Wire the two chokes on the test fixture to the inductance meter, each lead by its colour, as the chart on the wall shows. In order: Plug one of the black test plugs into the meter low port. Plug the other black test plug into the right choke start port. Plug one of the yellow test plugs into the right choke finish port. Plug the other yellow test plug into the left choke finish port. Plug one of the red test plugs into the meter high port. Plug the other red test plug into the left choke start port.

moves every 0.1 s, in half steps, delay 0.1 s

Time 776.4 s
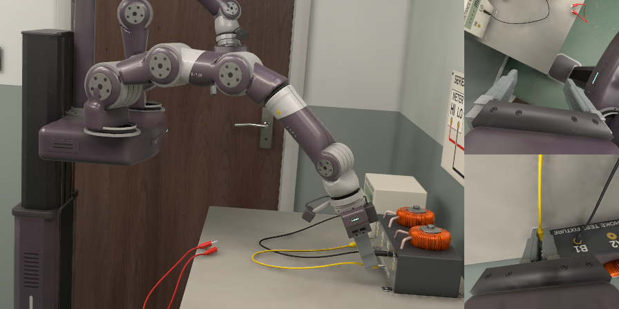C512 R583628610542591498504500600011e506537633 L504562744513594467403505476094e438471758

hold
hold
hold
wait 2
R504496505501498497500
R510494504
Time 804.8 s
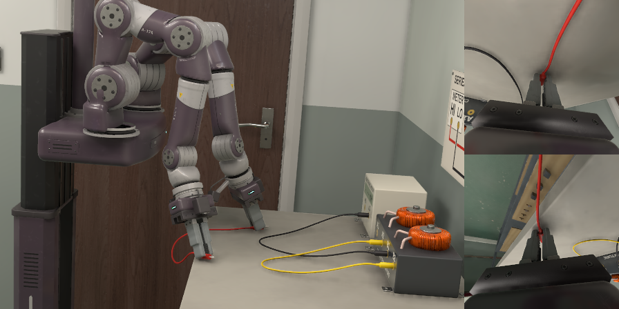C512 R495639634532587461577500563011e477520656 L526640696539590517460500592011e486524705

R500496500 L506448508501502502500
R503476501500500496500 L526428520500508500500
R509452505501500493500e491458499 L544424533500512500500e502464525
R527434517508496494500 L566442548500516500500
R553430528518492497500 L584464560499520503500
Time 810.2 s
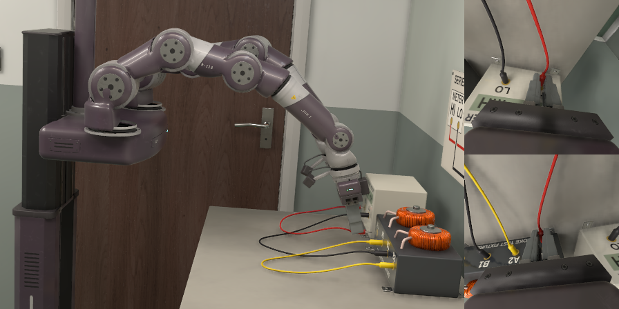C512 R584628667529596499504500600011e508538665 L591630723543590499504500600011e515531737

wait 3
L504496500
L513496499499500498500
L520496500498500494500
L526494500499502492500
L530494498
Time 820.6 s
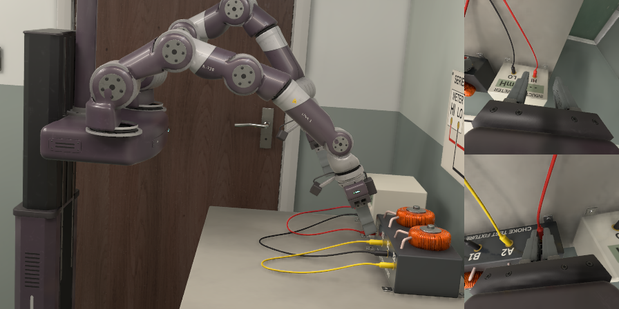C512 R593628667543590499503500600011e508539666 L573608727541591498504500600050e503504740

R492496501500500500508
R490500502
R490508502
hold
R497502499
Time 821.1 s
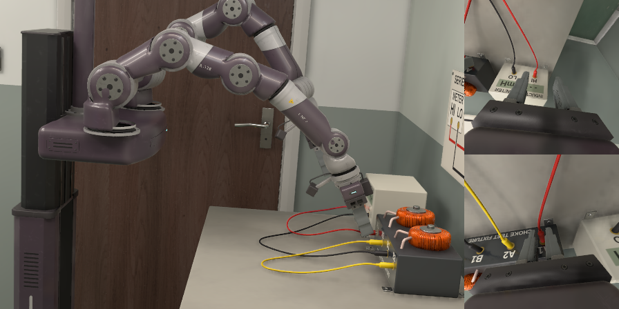C512 R590629667543590499503500600019e507540666 L572608727541591498504500600050e503504740

hold
R496496500500500500481
hold
hold
hold
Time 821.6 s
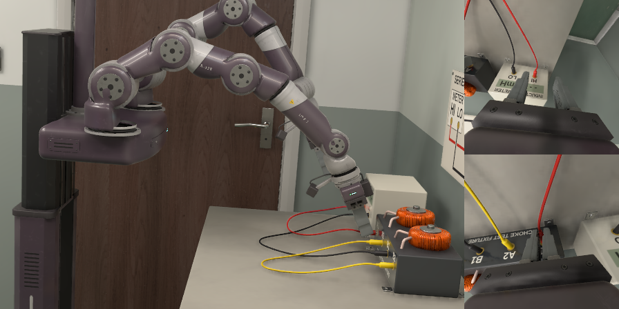C512 R591629667543590499503500600011e507540666 L572608727541591498504500600050e503504740

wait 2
R505496502499500498500
R513496501
R520496500500500496500
R526496500501500491500
R534494499500500489500
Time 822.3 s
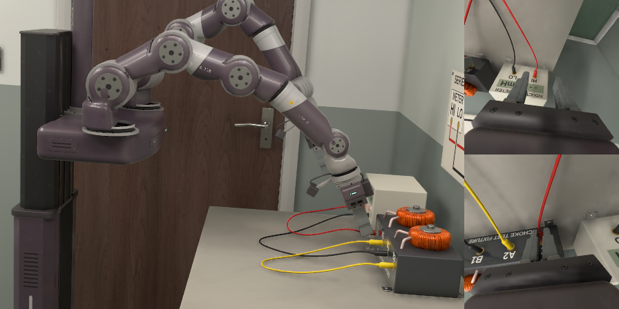C512 R591629667542591498503500600011e508541666 L571608727541591498504500600050e503504740

R540494498500500489500
R547492498499500487500
R553492497
R553492497500500485500
R549492499500500485500
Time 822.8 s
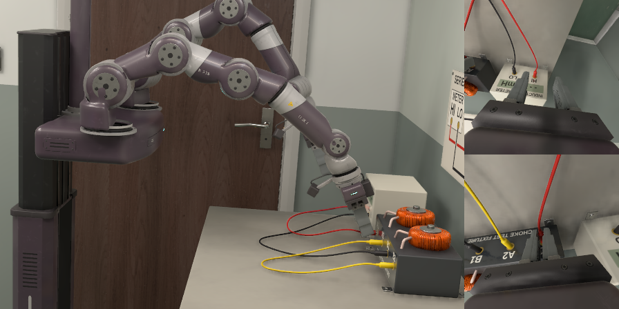C512 R591629667542591498503501600011e509543666 L570607727542591498504500600050e503504740

R539492499500500489500
R526494500500500494500
R511496500501500497500
R498498501502500499500
R494498502500500500500
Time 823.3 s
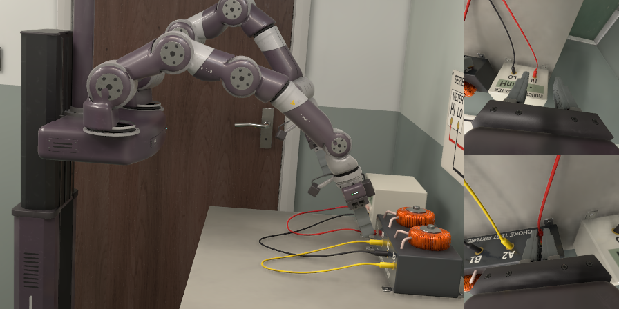C512 R591629667541591499503500600011e508541666 L572608727541591498504500600050e504504740

hold
hold
hold
hold
hold
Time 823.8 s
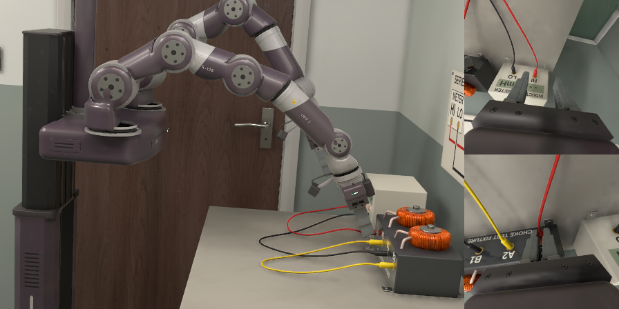C512 R591629667541591498503500600011e508540666 L573608727541591498504500600050e503504740

R487496501
R478496500
R470496502
R464496502
R456496503
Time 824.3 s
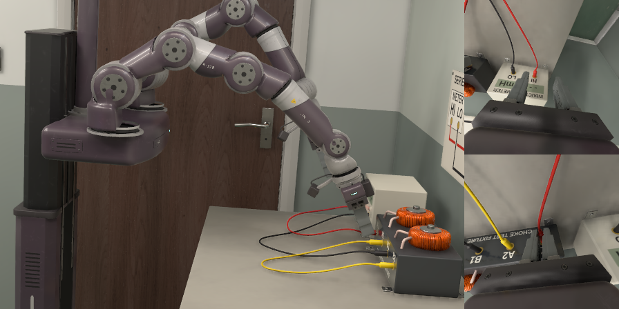C512 R591629667543590499503500600011e507538666 L573609727541591498504500600050e503504740

R451496503
hold
R498500501
R504504500
hold
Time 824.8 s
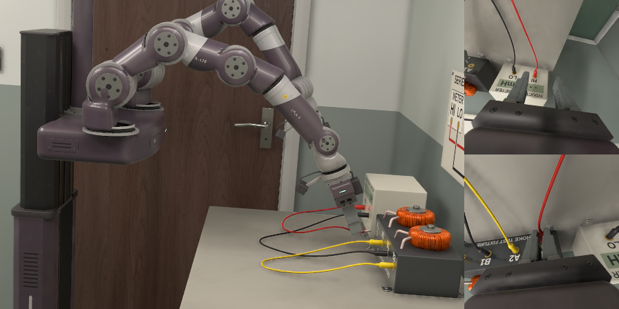C512 R585629667541591498503500600011e505535666 L572608727541591498504500600050e503504740

hold
hold
hold
hold
hold
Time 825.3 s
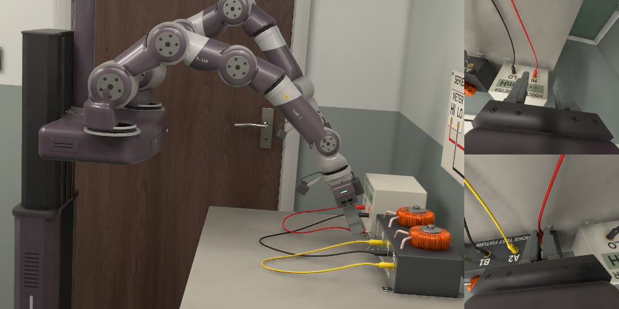C512 R585629667542591499503500600011e505535666 L572608727541591498504500600050e503504740

R506500500501500497500
R510498498500500496500
R508498499
R509498501
R509496501
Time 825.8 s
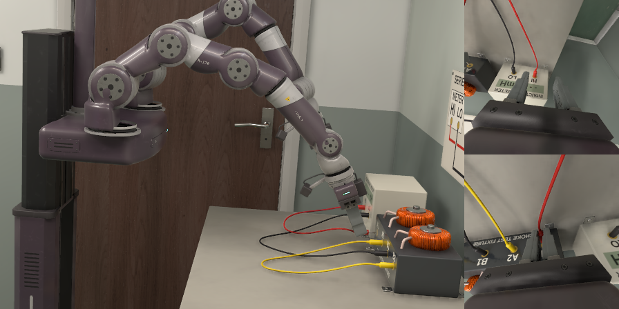C512 R587629667543590499503500600011e506536666 L572608727541591498504500600050e503504740

R509496501
R511498500
R511496500
hold
hold
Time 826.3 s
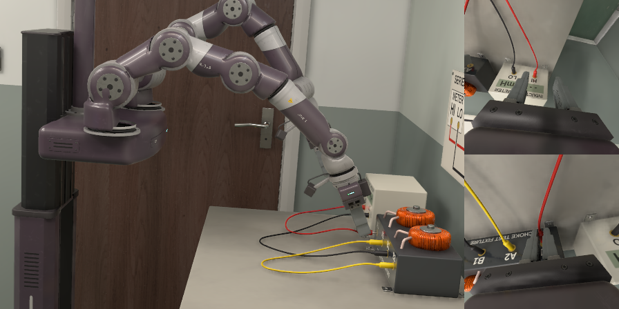C512 R589629667542591499503500600011e507539666 L572608727541591498504500600050e503504740

hold
R513496501500500496500
R522496500499500492500
R526494500499500492500
R526494500501500491500
R530492500
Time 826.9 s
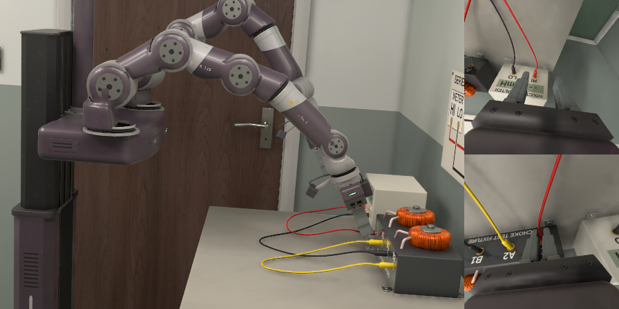C512 R591629667543590498503500600011e508540666 L572608727541591498504500600050e503504740

R536492498501500491500
R542492497500500489500
R547492498499500487500
R549492497
hold
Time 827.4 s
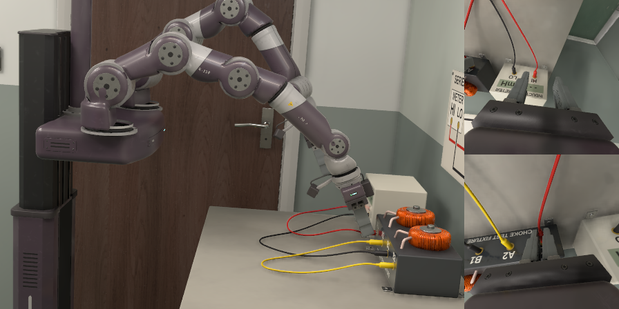C512 R591629667543590499503500600011e508542665 L571607727542591498504500600050e503504740

R547492498
hold
R539492499
R530494498500500489500
R517494499500500494500
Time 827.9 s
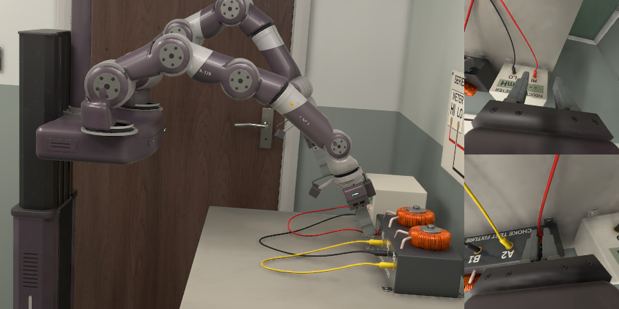C512 R592629667543590499503500600011e509543665 L571607727542591498504500600050e503504740

R504496500499500498500
R492498501500500500500
R490498502501500502500
hold
R490498502
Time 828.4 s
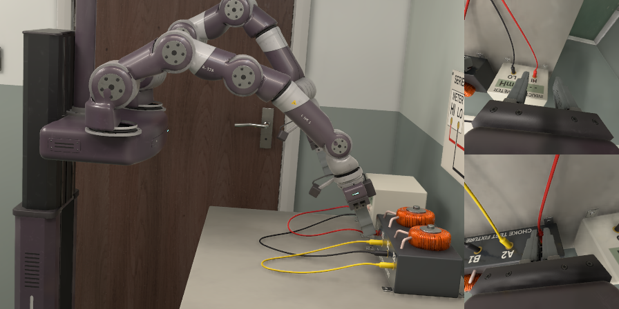C512 R592629667543590499503500600011e508540666 L573608727541591498504500600050e504504740

hold
hold
R496496502500500500500
hold
hold
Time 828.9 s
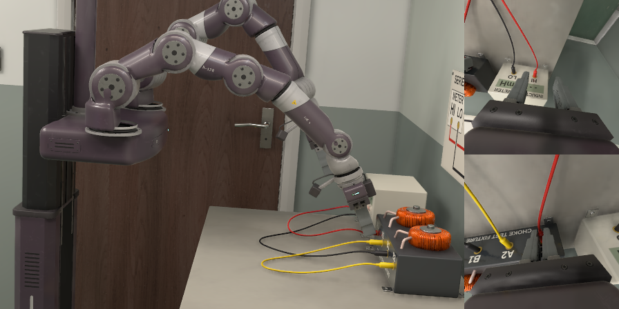C512 R592629667543590499504500600011e508540666 L572608727541591498504500600050e503504740

hold
R498498501
hold
hold
hold
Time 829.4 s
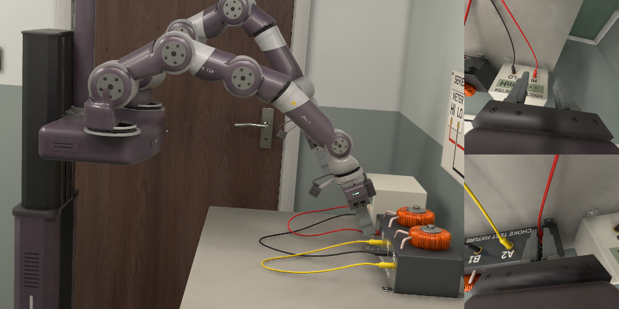C512 R592629667542591499504500600011e508541666 L572608727541591498504500600050e503504740

R496498502500500500517
hold
hold
hold
R497496499500500500522
R485486500
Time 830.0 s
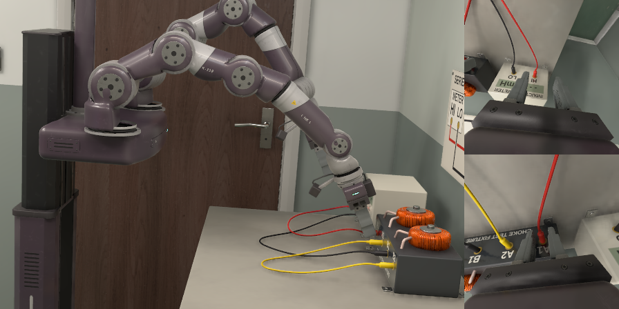C512 R592629667542591499504500600028e508541666 L572608727541591498504500600050e503504740

R466468501
R450448504
R439434504
R430432503
R425436503
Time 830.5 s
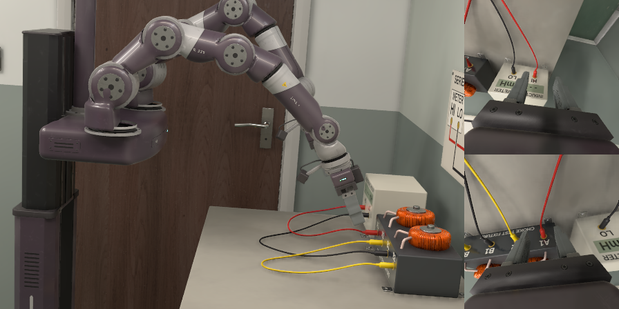C512 R582619667543590499504500600050e501526666 L572608727541591498504500600050e503504740

R432446503
R444460502
R462476503
hold
R496496502
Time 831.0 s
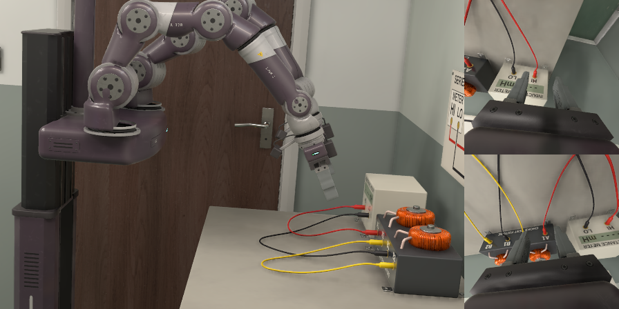C512 R567607667543590499504500600050e489510666 L572608727541591498504500600050e503504740

hold
hold
hold
hold
R498496501
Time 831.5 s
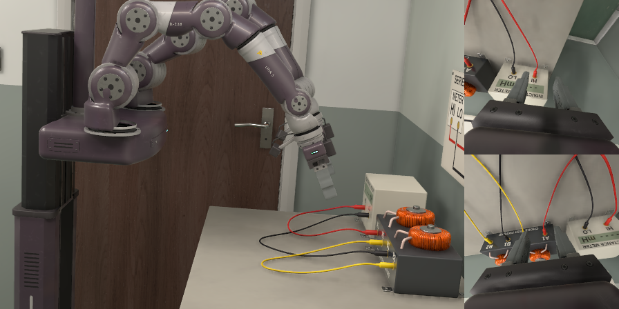C512 R566607668542591499504500600050e489510666 L572608727541591498504500600050e503504740

hold
hold
hold
hold
hold
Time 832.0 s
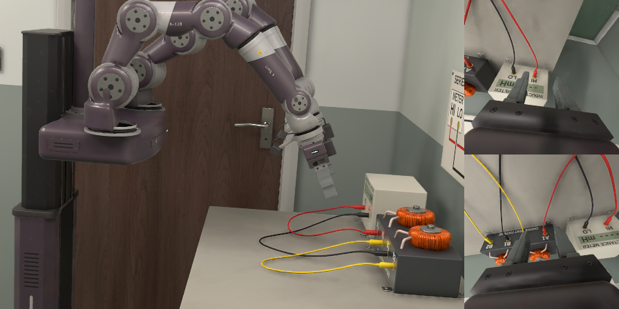C512 R567606668542591499504500600050e489510666 L572608727541591498504500600050e503504740

hold
hold
hold
hold
hold
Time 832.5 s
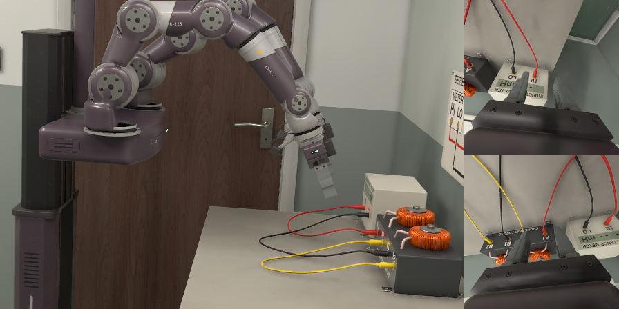C512 R566606668542591499504500600050e489510666 L572608727541591498504500600050e503504740

done
